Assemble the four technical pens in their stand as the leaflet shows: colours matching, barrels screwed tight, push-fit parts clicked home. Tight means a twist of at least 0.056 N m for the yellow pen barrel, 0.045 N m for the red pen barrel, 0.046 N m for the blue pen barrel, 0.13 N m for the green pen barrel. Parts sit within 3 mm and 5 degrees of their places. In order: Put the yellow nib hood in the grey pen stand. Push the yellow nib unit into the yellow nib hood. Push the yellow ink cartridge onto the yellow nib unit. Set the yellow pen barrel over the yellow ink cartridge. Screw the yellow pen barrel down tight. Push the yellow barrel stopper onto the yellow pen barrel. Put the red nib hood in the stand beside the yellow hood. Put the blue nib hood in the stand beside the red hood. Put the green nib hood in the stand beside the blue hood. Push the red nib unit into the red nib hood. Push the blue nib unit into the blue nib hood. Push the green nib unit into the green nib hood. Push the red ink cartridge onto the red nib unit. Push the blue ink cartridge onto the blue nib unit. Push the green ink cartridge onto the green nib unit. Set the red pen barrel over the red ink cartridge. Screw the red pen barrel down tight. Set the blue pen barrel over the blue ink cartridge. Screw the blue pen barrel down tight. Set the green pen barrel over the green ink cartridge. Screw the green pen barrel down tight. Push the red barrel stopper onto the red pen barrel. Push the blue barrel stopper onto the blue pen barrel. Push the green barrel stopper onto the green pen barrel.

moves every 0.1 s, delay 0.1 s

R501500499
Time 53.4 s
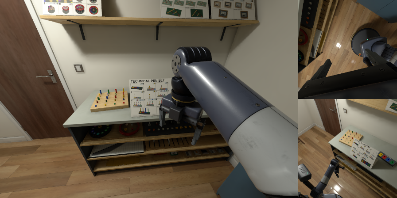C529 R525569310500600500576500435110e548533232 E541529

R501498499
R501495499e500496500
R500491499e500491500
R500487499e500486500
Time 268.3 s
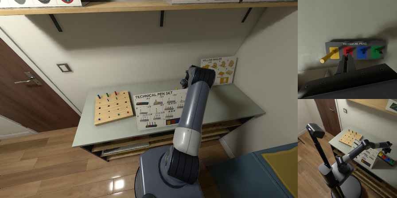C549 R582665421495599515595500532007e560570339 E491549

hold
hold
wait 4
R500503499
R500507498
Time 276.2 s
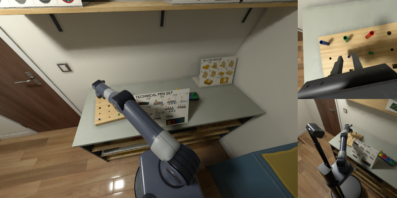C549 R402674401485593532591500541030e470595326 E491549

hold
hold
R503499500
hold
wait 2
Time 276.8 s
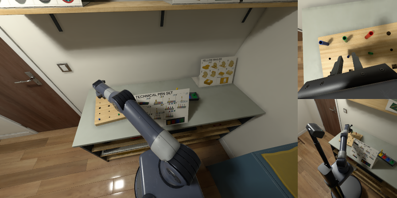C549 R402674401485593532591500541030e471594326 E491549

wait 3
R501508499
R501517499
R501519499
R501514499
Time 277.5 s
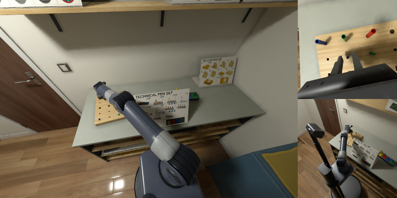C549 R403678401485594532591500541030e470597326 E491549

R501507499
hold
hold
R501498499501500500470
hold
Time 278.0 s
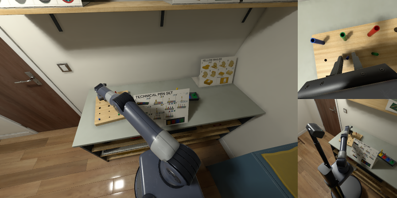C549 R402682401485593532591500541030e470599327 E491549

hold
hold
hold
hold
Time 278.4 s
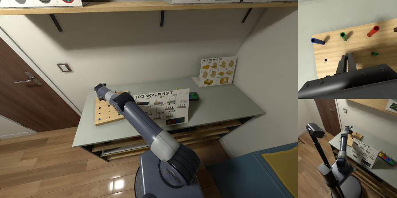C549 R402682401485593533591500541007e470599327 E491549

hold
hold
R501489500
R501479499
R502473499
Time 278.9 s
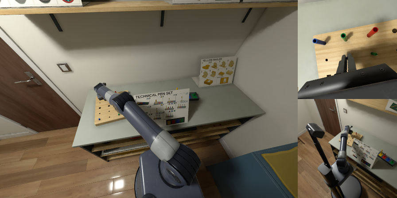C549 R402679401485593533591500541007e470598326 E491549

R502471499
R503470499
R504469499
R506467500
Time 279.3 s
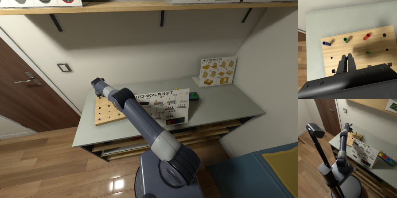C549 R403667401485593533591500541007e471590325 E491549

R508466500
R511464500499501500500
R516464500
R524466501500501500500
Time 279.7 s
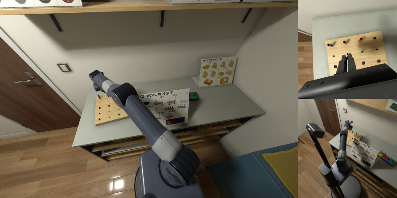C549 R407652401485593533591500541007e474581324 E491549

R532469502500502500500
R542479503500502500500
R550488504500503500500
R554494504500503500500
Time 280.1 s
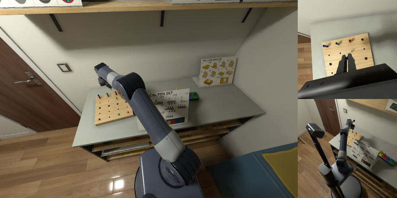C549 R419642402486593533592500539007e483566322 E491549

R555498504500503500500
R555499504500503500500
R556499505500503499500
R556499505500503499500
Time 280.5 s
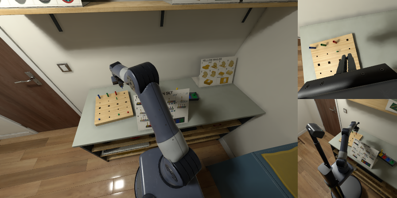C549 R446641405487593534594500534007e496554321 E491549

R555499504500503500500
R556499504500503500500
R555499504500503500500
R555499505500503500500
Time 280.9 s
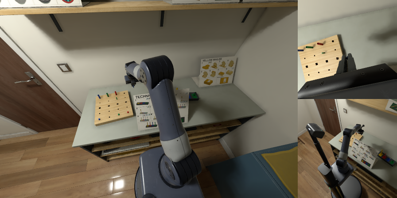C549 R467641408489593534595500530007e507548320 E491549

R556499504500503499500
R556499505500503499500
R554500504500503500500
R555499504500503500500
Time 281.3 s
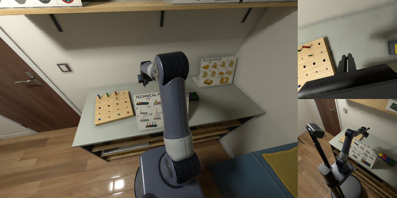C549 R494641411491593535597500526007e518544319 E491549

R555499504500503500500
R555499505500503500500
R554499505500503499500
R555499505500503499500
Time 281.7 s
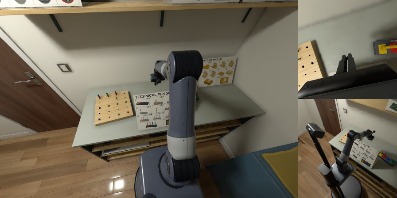C549 R518641413492593535598500521007e528543320 E491549

R555500504500503500500
R555500504500503500500
R554500504500504500500
R554499505500503499500
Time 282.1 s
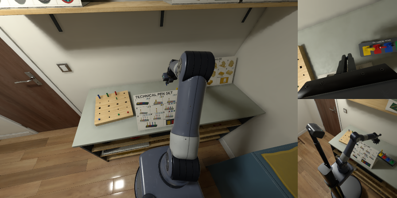C549 R542641416493593535599500517007e538544321 E491549

R554499505500503499500
R554500504500503500500
R555499504500503500500
R554499504500503500500
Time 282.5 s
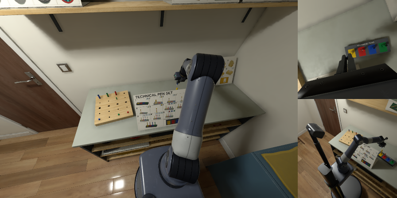C549 R566641419495593535599501512007e548547324 E491549

R553501504500503499500
R549509504500503499500
R544517504501503500500
R534526503501502500500
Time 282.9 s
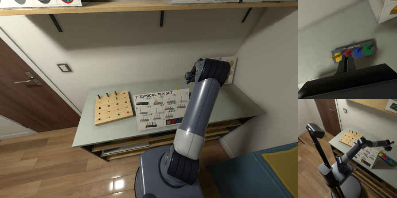C549 R588644421497593535600500508007e559554327 E491549

R524531501
R514534501500501499500
R508533500
R504526499
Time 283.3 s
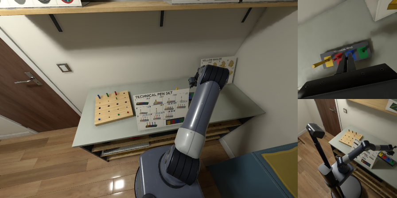C549 R598658422498593536600500506007e566563332 E491549

R501517499
R500508499
hold
hold
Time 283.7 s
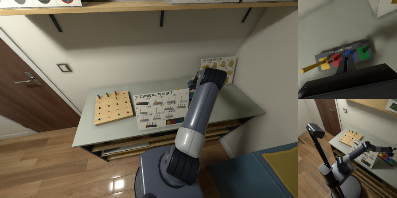C549 R598665422498593536600500506007e568567335 E491549

hold
hold
R499499499
R498499499
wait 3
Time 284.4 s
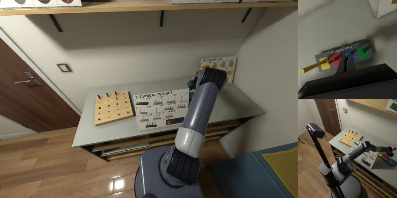C549 R598665422498593536600500506007e568567335 E491549

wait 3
R500502499
R500505499
R500506499
R499506499
R499505499
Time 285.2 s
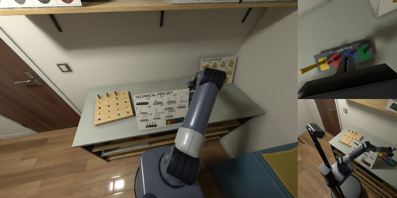C549 R598667422498593536600500506007e568568335 E491549

R499506498
R500508499
R500510499
R499511499
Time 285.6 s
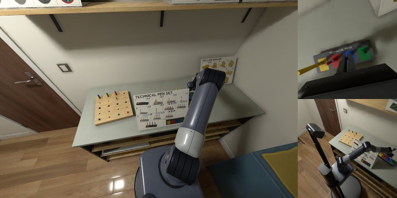C549 R598668423498593536600499506007e568569336 E491549

R499512500
hold
R499508499
R499504498
